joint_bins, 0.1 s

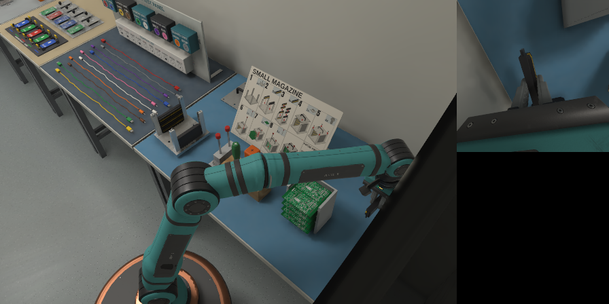R joints 43 18 80 0 82 -33, 633 -526 121, 0 -1 -100, 17 99 -1, 17. Base. Camera -100 -608 1142, 47 45 -76, 62 -78 -8

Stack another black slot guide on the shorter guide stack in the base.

124 123 128 128 133 132 0 128 128 128
